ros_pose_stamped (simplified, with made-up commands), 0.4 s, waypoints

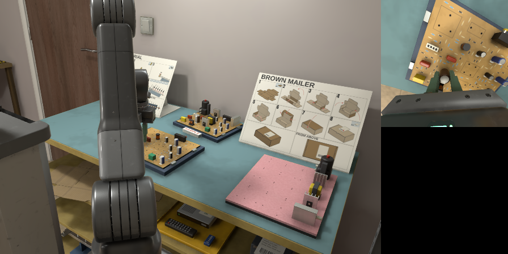R 492 347 55, 0 0 -100, 44 -90 0, 24. Base. Camera -286 -362 568, 77 49 -41, 54 -84 3
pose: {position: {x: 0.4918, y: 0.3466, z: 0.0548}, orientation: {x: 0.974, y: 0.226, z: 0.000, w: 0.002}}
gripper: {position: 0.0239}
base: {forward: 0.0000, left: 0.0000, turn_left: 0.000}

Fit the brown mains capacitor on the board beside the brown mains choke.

pose: {position: {x: 0.4903, y: 0.3460, z: 0.0352}, orientation: {x: 0.974, y: 0.226, z: 0.000, w: 0.002}}
gripper: {position: 0.0174}
base: {forward: 0.0000, left: 0.0001, turn_left: 0.000}
